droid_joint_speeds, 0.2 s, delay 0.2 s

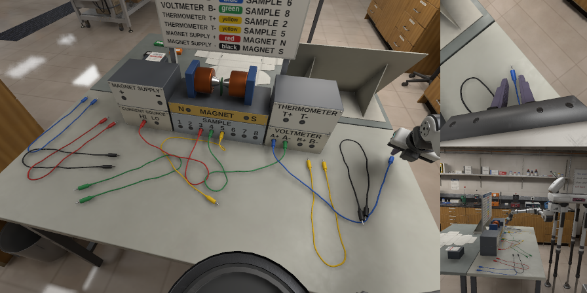R joints 79 93 -98 76 80 -56 28, 795 -456 62, 44 -23 -87, -45 -89 1, 22. Torso joints 607. Base. Head 12 49. Camera 246 16 595, 65 14 -75, 21 -98 0

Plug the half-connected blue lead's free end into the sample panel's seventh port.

[-0.12, -0.17, -0.05, -0.20, -0.11, 0.10, -0.04, 0.80, 0.000, 0.000, 0.000, 0.00, 0.00, 0.00]
